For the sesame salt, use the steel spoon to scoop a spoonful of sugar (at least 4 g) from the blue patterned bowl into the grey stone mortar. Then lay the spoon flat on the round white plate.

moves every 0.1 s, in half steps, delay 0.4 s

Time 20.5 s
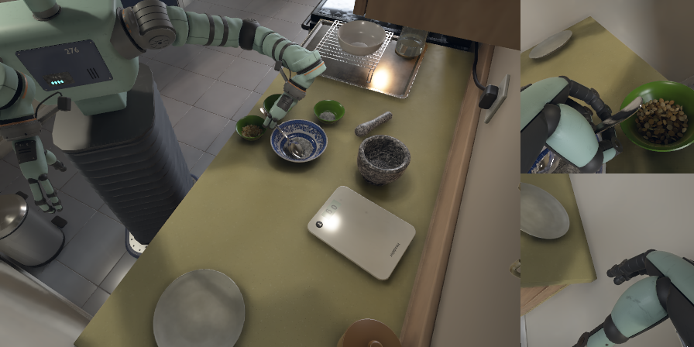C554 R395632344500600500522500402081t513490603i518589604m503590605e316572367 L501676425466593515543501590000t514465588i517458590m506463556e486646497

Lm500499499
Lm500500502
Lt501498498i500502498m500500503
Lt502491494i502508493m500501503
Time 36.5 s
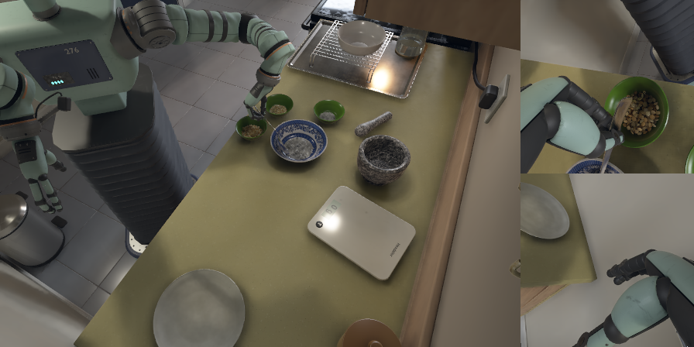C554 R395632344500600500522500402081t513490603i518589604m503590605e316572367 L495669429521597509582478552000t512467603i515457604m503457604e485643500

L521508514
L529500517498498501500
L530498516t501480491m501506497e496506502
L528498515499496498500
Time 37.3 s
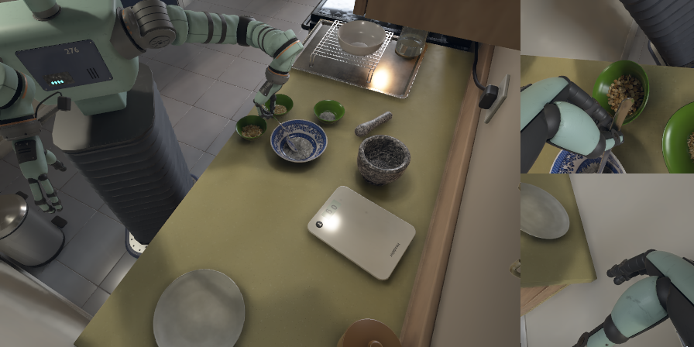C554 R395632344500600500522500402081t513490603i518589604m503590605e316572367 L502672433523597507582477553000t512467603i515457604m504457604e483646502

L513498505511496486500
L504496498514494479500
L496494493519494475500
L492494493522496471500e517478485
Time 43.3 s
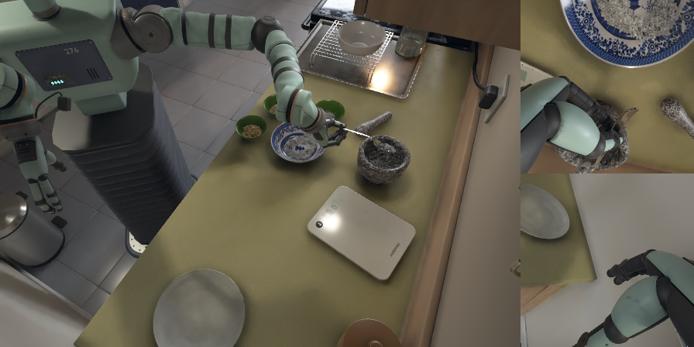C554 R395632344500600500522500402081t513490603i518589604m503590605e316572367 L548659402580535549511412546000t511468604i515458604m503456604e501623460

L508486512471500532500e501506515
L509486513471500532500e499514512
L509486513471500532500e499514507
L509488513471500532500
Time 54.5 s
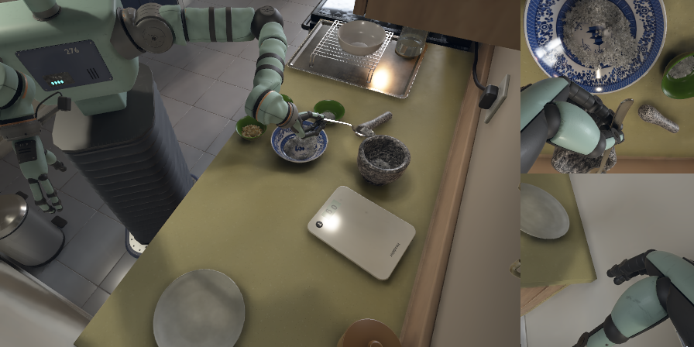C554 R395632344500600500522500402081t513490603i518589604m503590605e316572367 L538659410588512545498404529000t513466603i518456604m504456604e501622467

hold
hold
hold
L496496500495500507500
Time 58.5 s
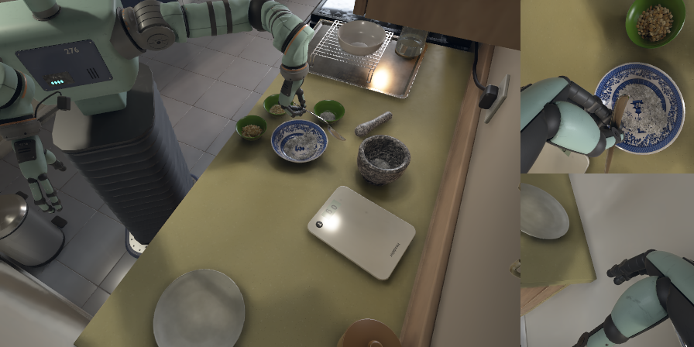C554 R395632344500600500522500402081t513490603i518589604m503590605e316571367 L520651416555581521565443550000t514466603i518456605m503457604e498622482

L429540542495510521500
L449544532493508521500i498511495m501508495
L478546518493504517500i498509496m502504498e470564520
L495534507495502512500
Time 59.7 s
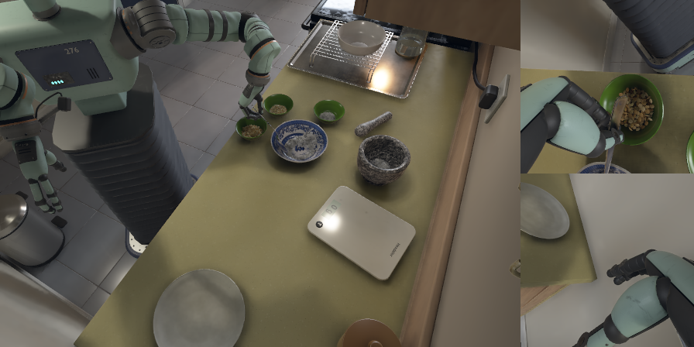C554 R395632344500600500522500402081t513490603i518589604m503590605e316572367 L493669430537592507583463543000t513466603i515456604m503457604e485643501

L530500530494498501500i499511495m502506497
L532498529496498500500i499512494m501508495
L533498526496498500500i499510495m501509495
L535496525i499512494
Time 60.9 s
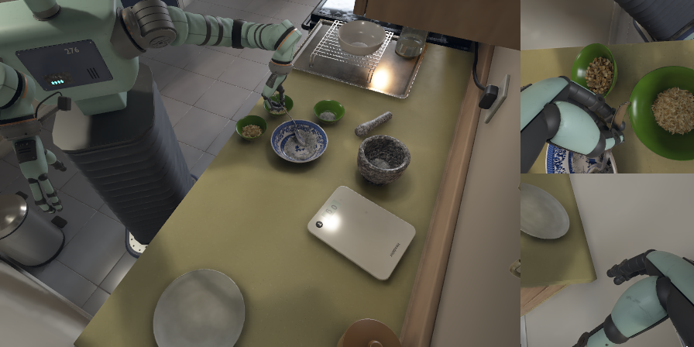C554 R395632344500600500522500402081t513490603i518589604m503590605e316572367 L510672441542591502578463552000t512467604i519458604m503457604e477651506

L488492490522494473500i500512494m501508496e530462483
L488494488522492473500e534456474
L486496485524490472500e540444464
L482498482525488474500i496504499
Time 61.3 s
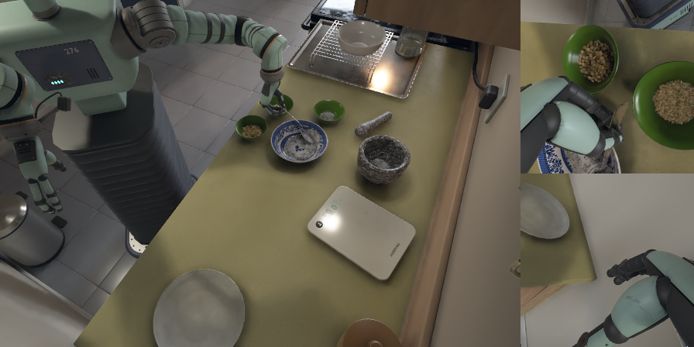C554 R395632344500600500522500402081t513490603i518589604m503590605e316572367 L510671438558579519563442551000t512466603i517456604m502456604e481647504

L480502478528486475500t503480491i495501500
L481508476525484474500i496503499
L482510478522486471500i497511495e534418401
L484504486517492471500t502482492i498515493
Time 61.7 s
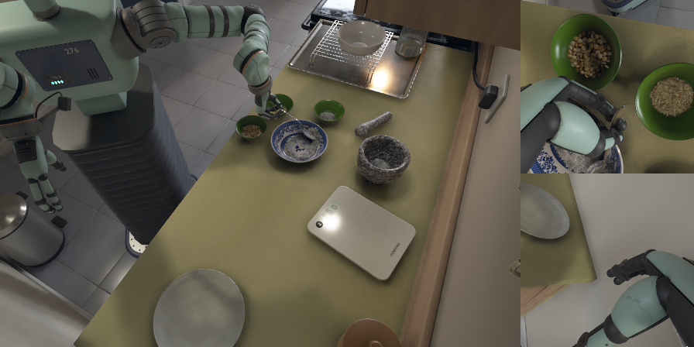C554 R395632344500600500522500402081t513490603i518589604m503590605e316572367 L508670435571560537546421541000t512466603i522460603m502457604e489637499

L487500491512498474500
L485502492506504477500
L483502488504508480500t502486494i500510496m502507497
L489500492502506490500t502488495i500508496m502506497
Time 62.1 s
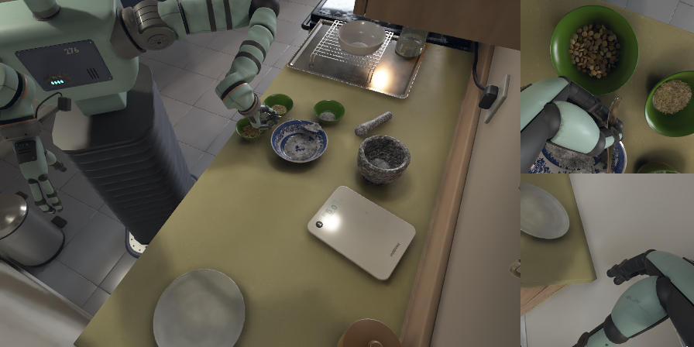C554 R395632344500600500522500402081t513490603i518589604m503590605e316572367 L505672430576535554524407527000t513464603i518456605m502456604e499617480

Li500507497m502507497
L496498502i499505497m502508496
hold
hold
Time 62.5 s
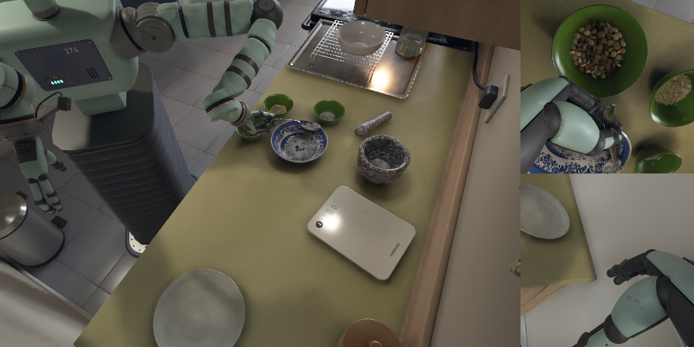C554 R395632344500600500522500402081t513490603i518589604m503590605e316571367 L502672428583519553508403522000t512465603i518458604m502456604e501616469

hold
hold
hold
Li499507498m501509495
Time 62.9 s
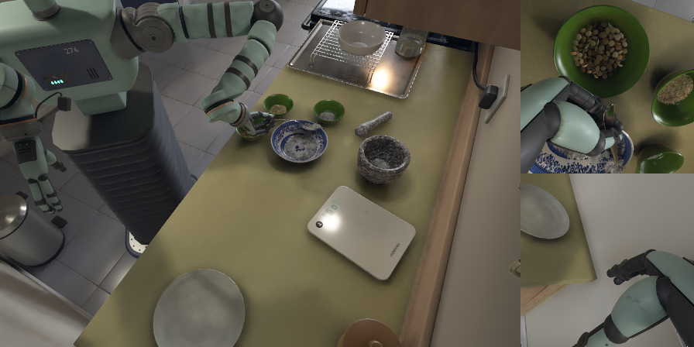C554 R395632344500600500522500402081t513490603i518589604m503590605e316572367 L502672427583519553509403522000t513465603i518457604m503456605e501617468

hold
hold
hold
hold
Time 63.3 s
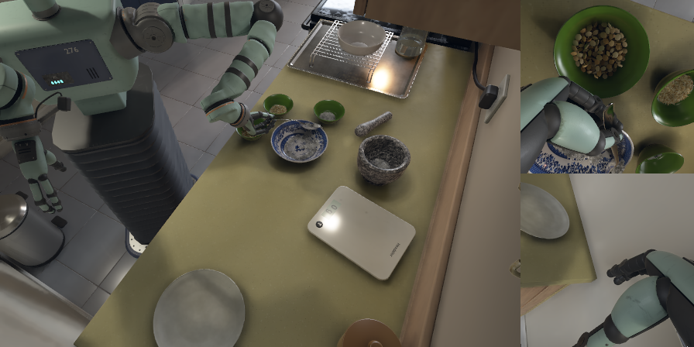C554 R395632344500600500522500402081t513490603i518589604m503590605e316572367 L502672427583519553509403522000t513465603i518457604m504456605e501617468

hold
hold
hold
hold
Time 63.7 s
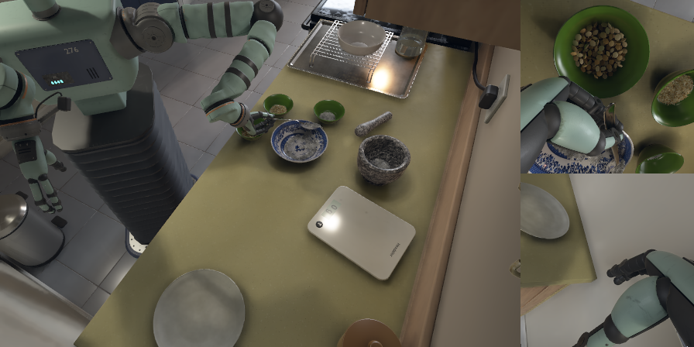C554 R395632344500600500522500402081t513490603i518589604m503590605e316572367 L502672427583519553509403522000t513465603i518457605m506456605e501617468

hold
hold
L496492502505504497500
L496486500513506496500
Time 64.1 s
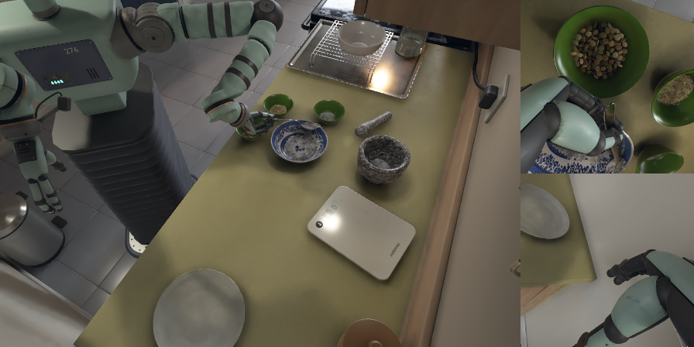C554 R395632344500600500522500402081t513490603i518589604m503590605e316572367 L502672427583519553509403522000t513465603i518457605m506456605e501617468

L495480498519510493500
L494476501521514492500t502488495m498510495e500482469
L495476507519520493500e501476479
L495476512516524492500e499476494
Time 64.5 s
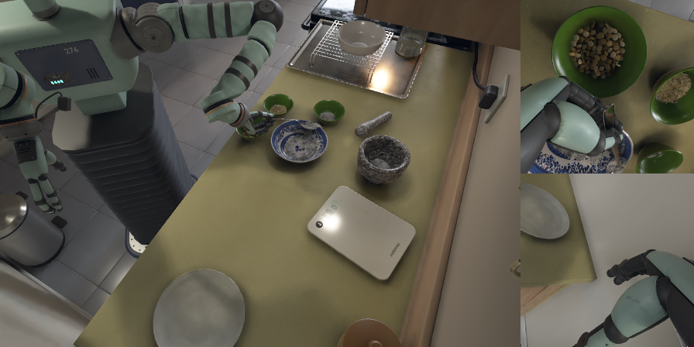C554 R395632344500600500522500402081t513490603i518589604m503590605e316572367 L502671427584517552508402518000t513465603i518458605m506456605e501617468

L499474516512526492500m502504498
L500480518508526494500
L499486512504516496500
Lt502487495i499509496m502507496
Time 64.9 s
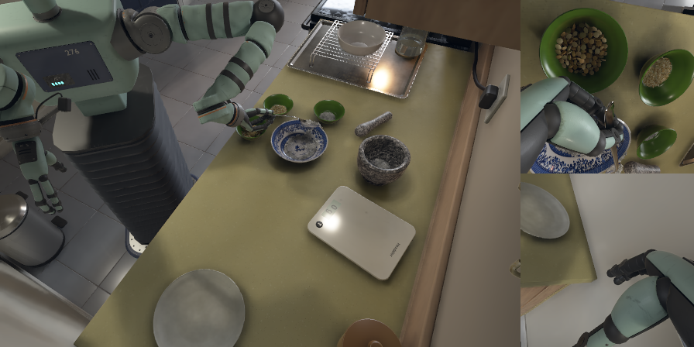C554 R395632344500600500522500402081t513490603i518589604m503590605e316572367 L502667427591505542505400503000t513466604i518458605m501458604e501614463

Lm501508496
hold
L498496501
hold
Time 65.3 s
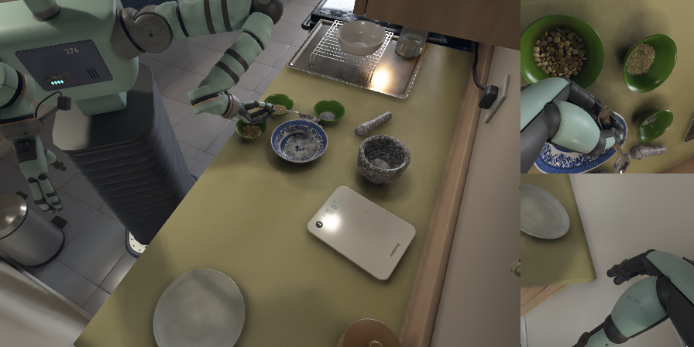C554 R395632344500600500522500402081t513490603i518589604m503590605e316572367 L502663429596500528501400497000t513465603i517458605m503457605e500609465

hold
hold
hold
hold
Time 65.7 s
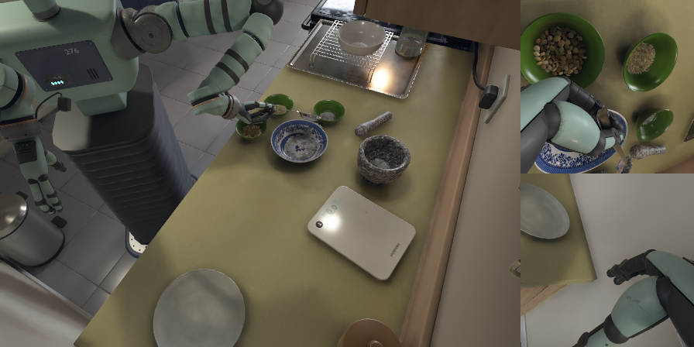C554 R395632344500600500522500402081t513490603i518589604m503590605e316572367 L502663429596500528501400497000t513466604i517458604m503458604e501609465

hold
hold
L502492499504506500500
L506486495512512501500t502487495
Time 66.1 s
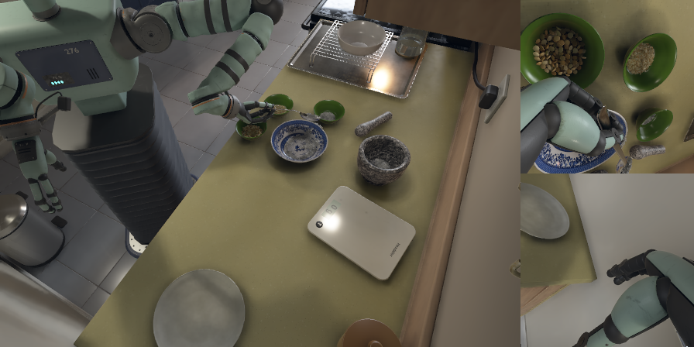C554 R395632344500600500522500402081t513490603i518589604m503590605e316572367 L502663429596500528501400497000t513466604i517459604m503458604e500609465

L511480490518518500500
L517476485522524500500
L533476481521526498500
L549476478519526497500t501487495
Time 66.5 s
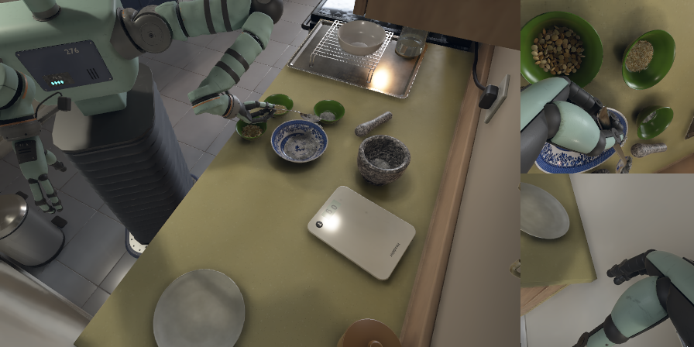C554 R395632344500600500522500402081t513490603i518589604m503590605e316572367 L503662428597499524501400492000t513466604i517459604m503458604e500608465

L564478475516524496500t501484493i499510495m501508495
L574480474510522497500t502482492i499511494
L579484474505518497500t502480491i500513494m502509495
L580488476503516496500t504479490m503508496
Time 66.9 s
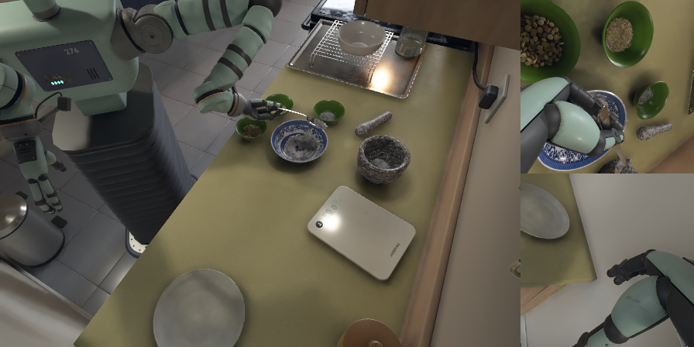C554 R395632344500600500522500402081t513490603i518589604m503590605e316572367 L509658424600497508499402478000t513466604i517459604m503458604e500605467

L580492476501516497500i497511494
L580494476502516499500t503479490m502510494
L580498476502514499500i498511494m499512492
L578500477500512500500m500511493
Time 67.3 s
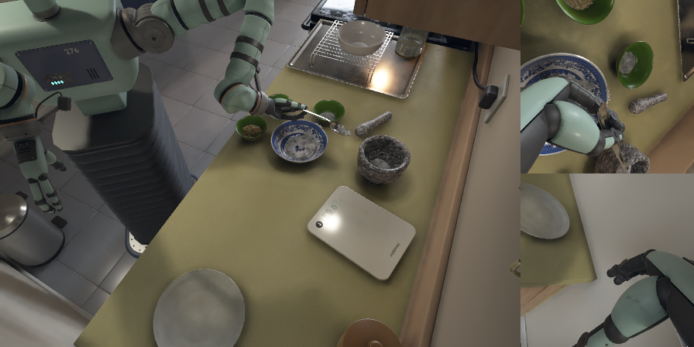C554 R395632344500600500522500402081t513490603i518589604m503590605e316572367 L527655418600495493493404472000t512465603i519460604m502458604e497595469

L563502482498510501500m502509495
L543500488497508499500
L520498495i497512494m502507497
L503496501500502500500
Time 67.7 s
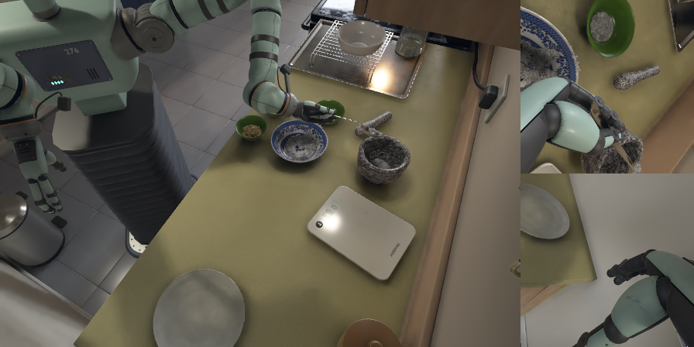C554 R395632344500600500522500402081t513490603i518589604m503590605e316572367 L545655412598494482489405471000t512464603i519460604m502458604e496592469

hold
hold
Li498514493
hold
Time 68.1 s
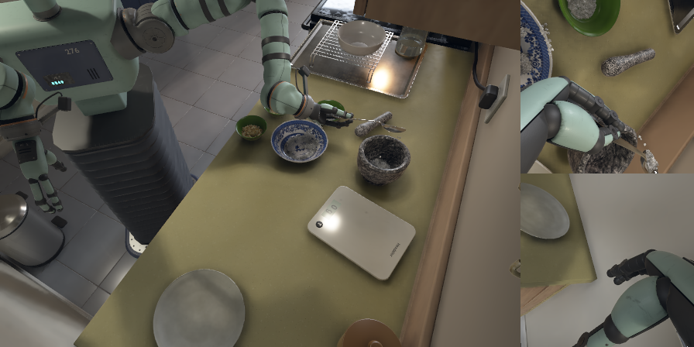C554 R395632344500600500522500402081t513490603i518589604m503590605e316572367 L554656410597494477488405472000t513461602i519459604m502458605e497595469

L497496499
L489496492503502501500
L480496483508504503500m500509495
L472496471513506503500
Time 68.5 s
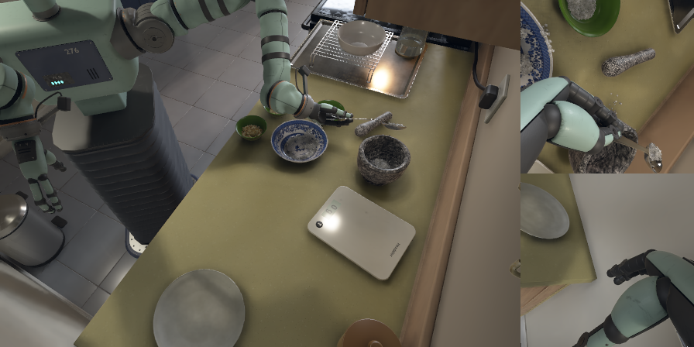C554 R395632344500600500522500402081t513490603i518589604m503590605e316572367 L554656410597495477488405472000t513462602i518458605m504457606e497595469

L472496467514508506500
L477494471513510518500i499515493
L483488479510508529500t504482491
L495486494503504534500
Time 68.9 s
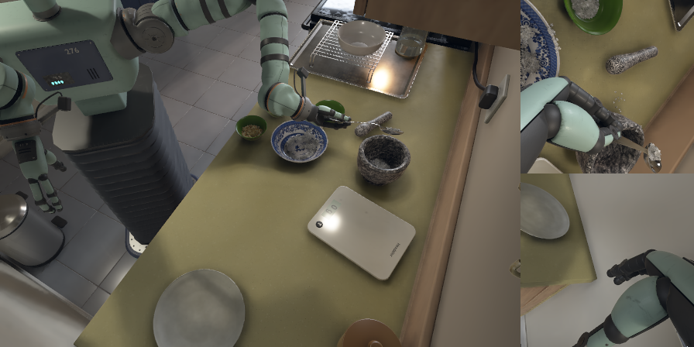C554 R395632344500600500522500402081t513490603i518589604m503590605e316572367 L551656407597497475489406468000t512462602i517458605m502457605e498597469

L505486502497500535500
L507484501492496538500
L508484498489492537500
L508484498487490533500
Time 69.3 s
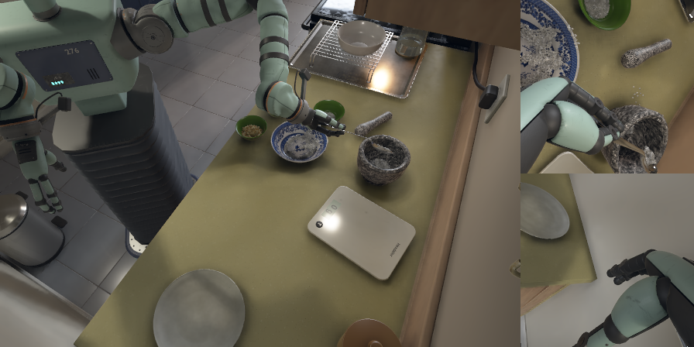C554 R395632344500600500522500402081t513490603i518589604m503590605e316572367 L547656400594516469503408460000t512461602i518459605m501458605e499600468

L507484496486488534500
L509484496486486534500
L509486496486484531500
L509486496486484531500
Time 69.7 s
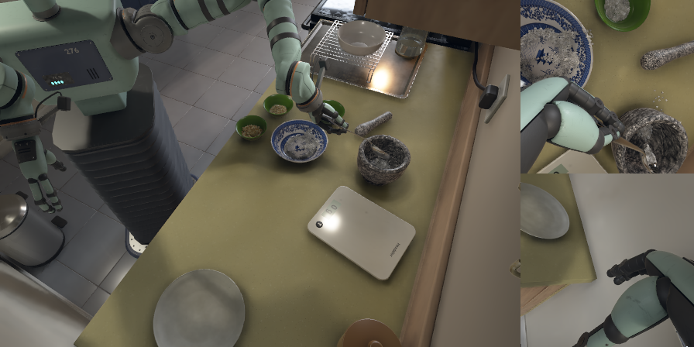C554 R395632344500600500522500402081t513490603i518589604m503590605e316572367 L549654400587539471529410467000t512461602i518460605m501458605e497594468

L509486496486482531500
L511486495487480529500
L511488495490480525500
L507490496493484521500
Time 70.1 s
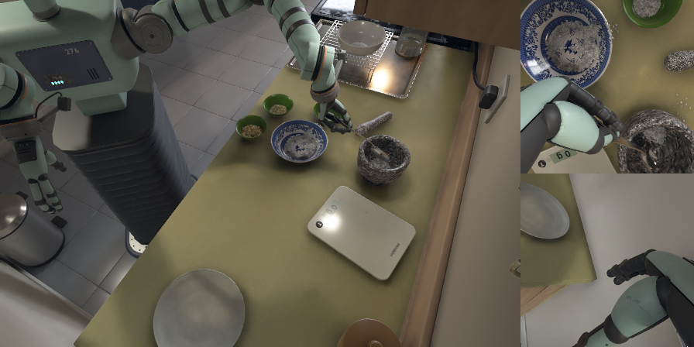C554 R395632344500600500522500402081t513490603i518589604m503590605e316572367 L551652399578557475554418482000t512461602i518460605m501458605e498596468

L504492498494490514500
L500494500496494506500
hold
hold
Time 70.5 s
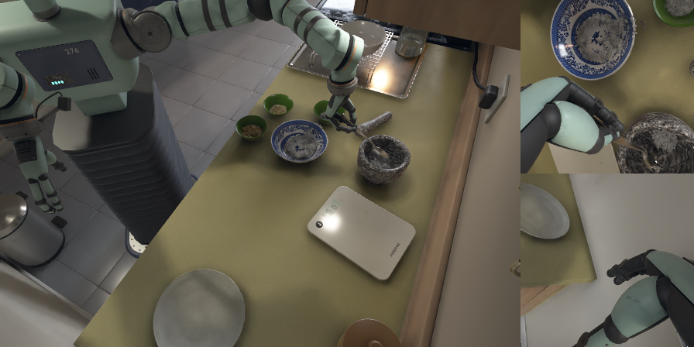C554 R395632344500600500522500402081t513490603i518589604m503590605e316572367 L554651398567571480572431499000t512461602i518460605m501458605e500603464

hold
L490482503504506494500
L482468504505514488500
L473458504508522485500
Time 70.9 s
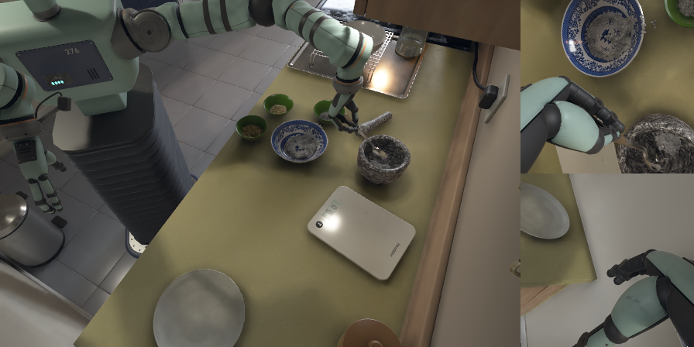C554 R395632344500600500522500402081t513490603i518589604m503590605e315572367 L555650397565574480576435503000t512461602i518460605m501458605e500606461

L462454501511528481500
L455464495512530479500
L453480490512532479500
L452488484512532479500
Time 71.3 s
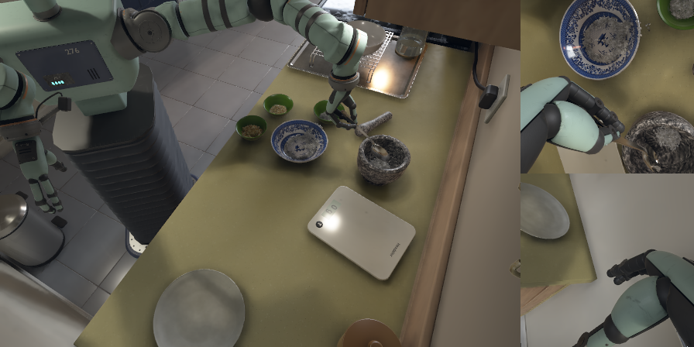C554 R395632344500600500522500402081t513490603i518589604m503590605e315572367 L552646397567571478572430495000t512461602i518460605m501458605e500603463

L450494480512532479500
L447496479512530479500
L447498479512530479500
L447500479512530479500
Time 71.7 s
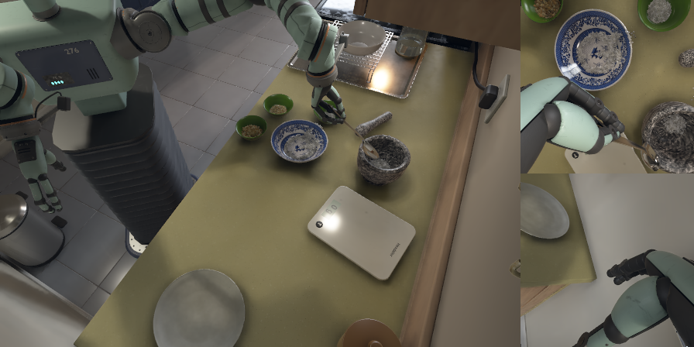C554 R395632344500600500522500402081t513490603i518589604m503590605e316572367 L543640395572562468556422473000t512461602i518460605m501458605e498595466

L446502477512532479500
L446504476512532479500
L447504475510530479500
L447504470510530479500
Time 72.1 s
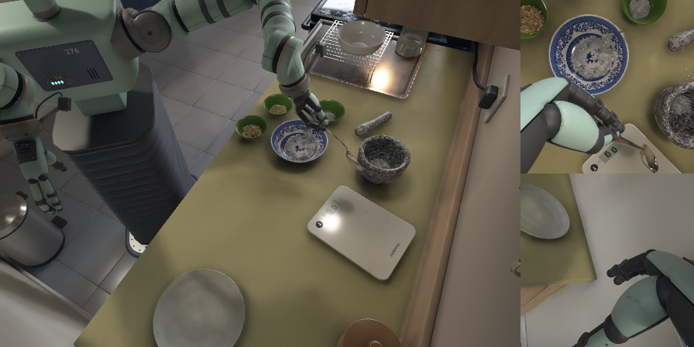C554 R395632344500600500522500402081t513490603i518589604m503590605e316572367 L532640389572554457533418454000t512461602i518460605m501458605e498595466

L447504466512530479500
L446506462512530479500
L445504460512532479500
L445504456512532479500
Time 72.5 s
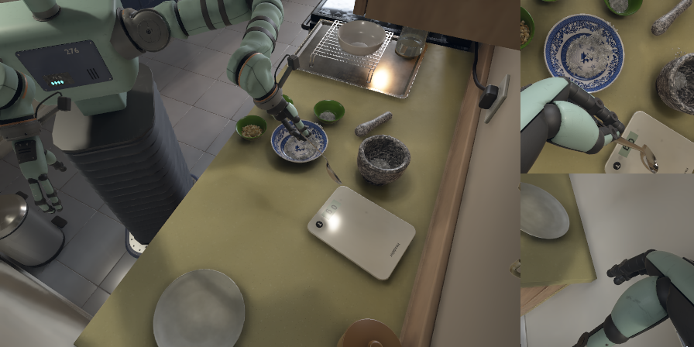C554 R395632344500600500522500402081t513490603i518589604m503590605e316572367 L520641381568546443504420440000t512461602i518460604m501458605e500603461

L445504451512530479500
L444504445511530477500
L444504441511532477500
L443506439512532479500
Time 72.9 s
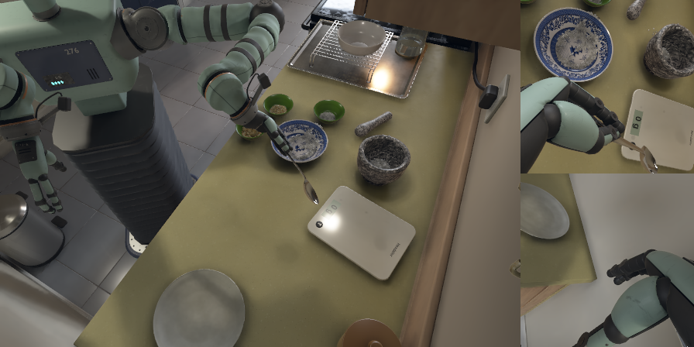C554 R395632344500600500522500402081t513490603i518589604m503590605e316572367 L510643372561542433480427435000t512461602i518460604m501458605e501611454

L443506434512530479500
L443506430511530477500
L442506424509532478500
L442506419510532479500
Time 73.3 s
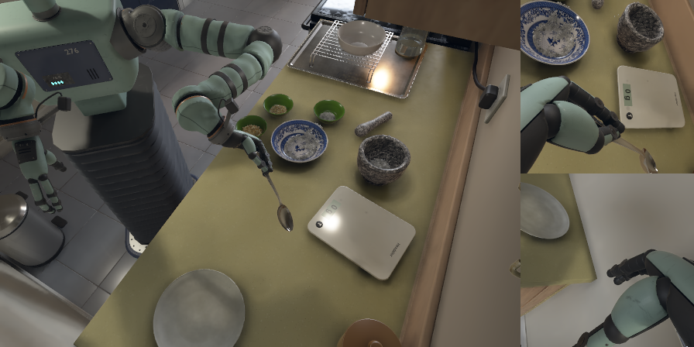C554 R395632344500600500522500402081t513490603i518589604m503590605e316572367 L498645358551540424453439436000t512461602i518460604m501458605e499620440

L441506417512532479500
L442508419512532479500
L442510419510532479500
L445512420509532478500
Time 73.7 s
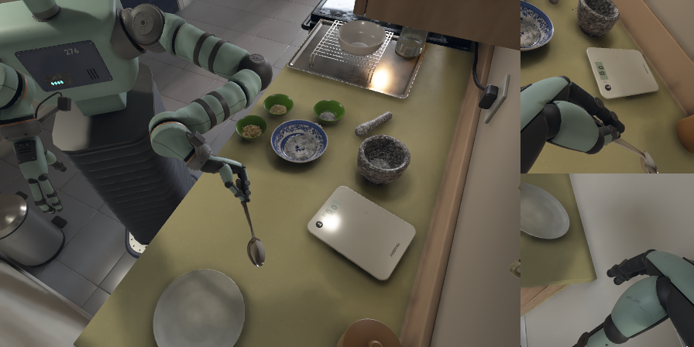C554 R395632344500600500522500402081t513490603i518589604m503590605e316572367 L486647341539540417430455445000t512461602i518460604m501458605e492629425

L446516422509532478500
L448526426512532479500
L452536434511530481500
L463540452508526485500
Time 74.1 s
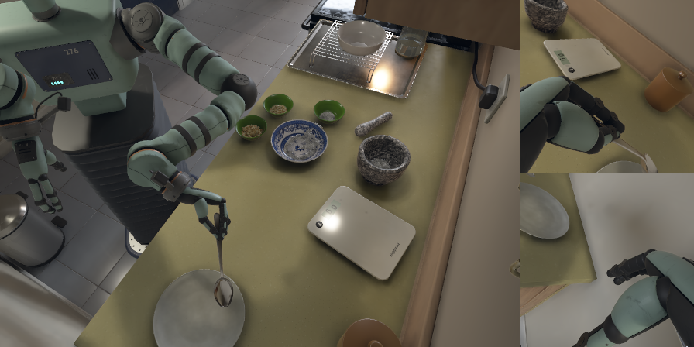C554 R395632344500600500522500402081t513490603i518589604m503590605e316572367 L472650319524544413411475463000t512461602i518460604m501458605e480631408

L476536469505518488500
L489520487502510495500
hold
hold
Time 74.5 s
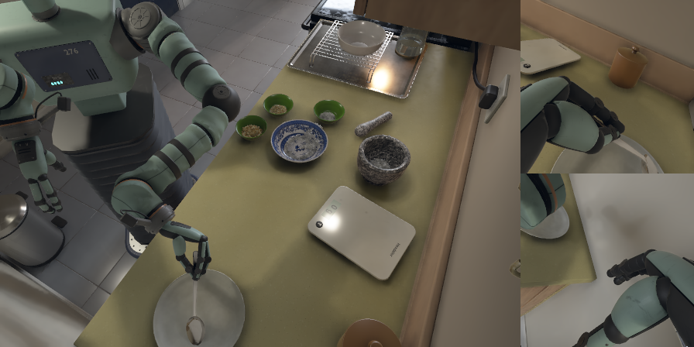C554 R395632344500600500522500402081t513490603i518589604m503590605e316571367 L461658304512549414402492482000t512461602i518460604m501458605e471631399

hold
hold
hold
L503508505498500501500
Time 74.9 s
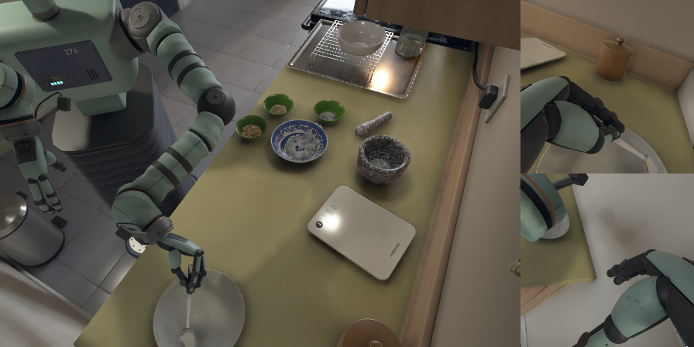C554 R395632344500600500522500402081t513490603i518589604m503590605e316571367 L460661302509550414401494486000t512461602i518460604m501458605e470632398

L504518509496500500500
L504524512492500497500
L500530513494500496500
L497534513496502496500
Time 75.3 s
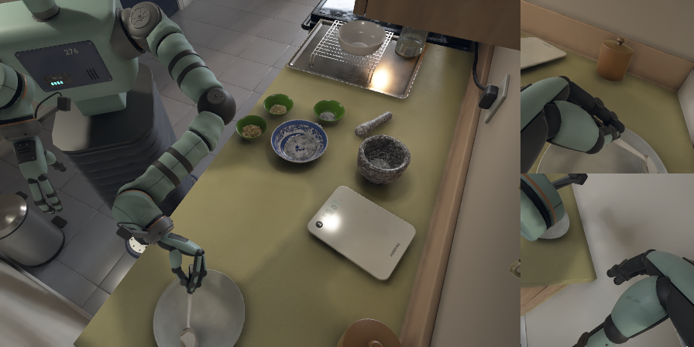C554 R395632344500600500522500402081t513490603i518589604m503590605e316572367 L460662302509550414401494486000t512461602i518460604m501458605e470632399

L496532511496502496500
L498532510496502496500
L499534507496502496500
L498532505496502496500
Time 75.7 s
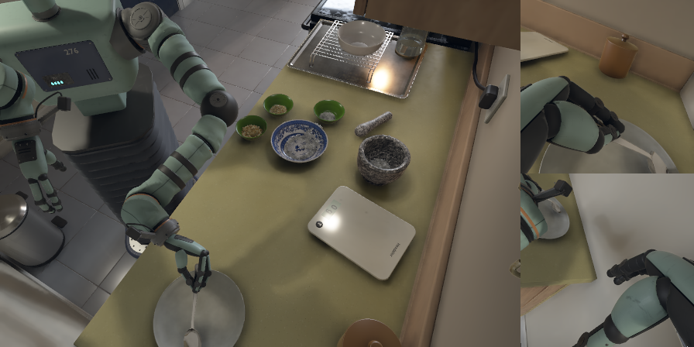C554 R395632344500600500522500402081t513490603i518589604m503590605e316572367 L461668304510546412401495486000t512460602i519460604m501457605e471635400

L498530505496502496500
L497526504
L499522503497500499500
L498516501
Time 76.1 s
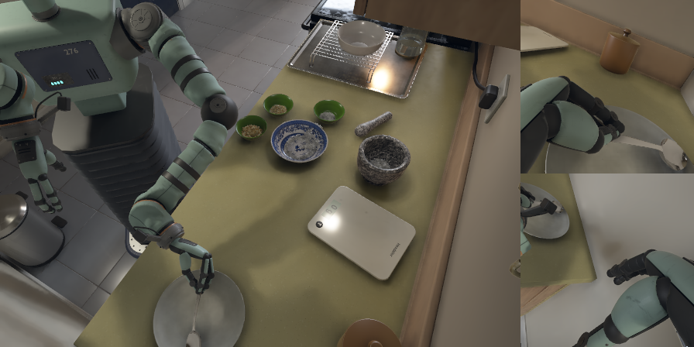C554 R395632344500600500522500402081t513490603i518589604m503590605e316572367 L461677306510542410401499488000t512460602i519460604m501456606e470640402

L498512501m504511494
L498506501
L498506501500500500500
Lm499513493
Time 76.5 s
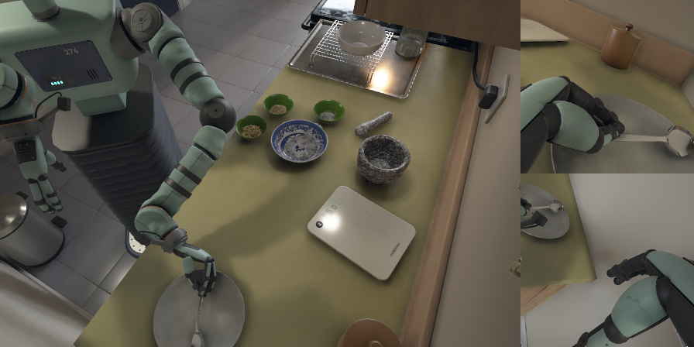C554 R395632344500600500522500402081t513490603i518589604m503590605e316572367 L461682306510540409401500489000t512460602i518460604m500455607e469643402

hold
hold
L500500504t502491496i499506497m502507497
L501500506t501500500i500499500m504499500
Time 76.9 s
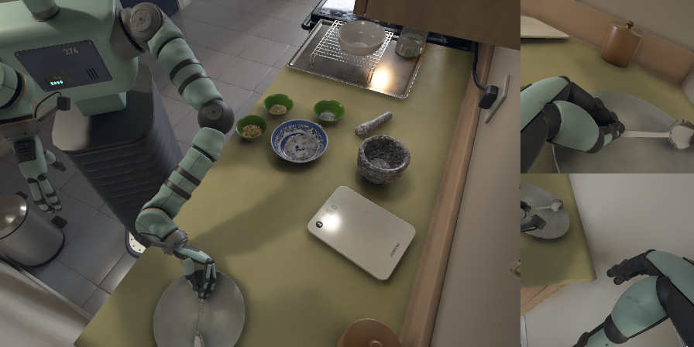C554 R394632344500600500522500402081t513490603i518589604m503590605e316572367 L461684305510539408401500489000t512460602i519460604m506453607e468644402

L501498506t501501500i500498500m503498500
L501496506t500502500i500499500m502498500
Lt500502500i500499500m501498500
L502494504t500503500i500498500m501497500
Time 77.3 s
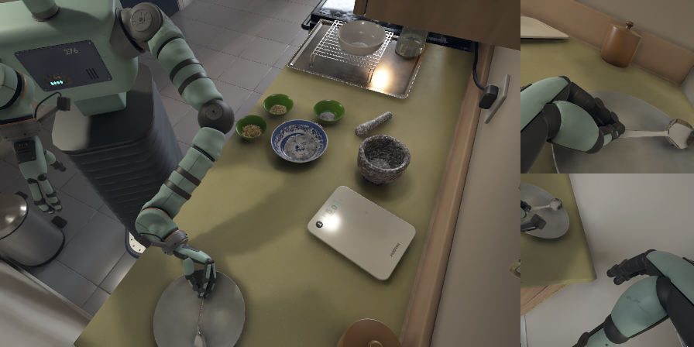C554 R394632344500600500522500402081t513490603i518589604m503590605e316572367 L461684305510539408401500489000t512460602i519460604m502454607e468644402

L504494503t501511501i500491500m500490499
L504494503t501518502i501485501m500488497
Lt501518502i500483501m499488498
L501496502i498488500m499493499
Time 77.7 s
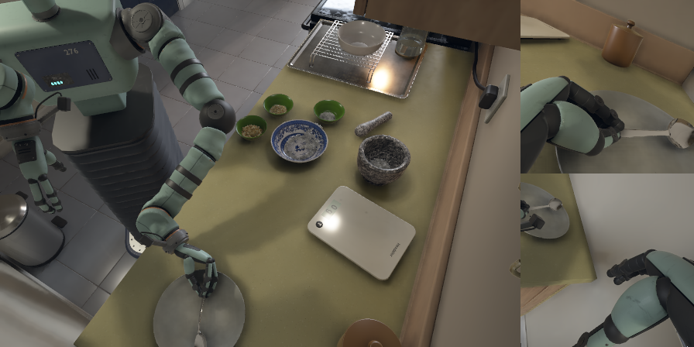C554 R395632344500600500522500402081t513490603i518589604m503590605e316572367 L461684306510539409401500489000t511462602i519457605m505451608e469644402

Lm499497500
Lt500503500
hold
hold
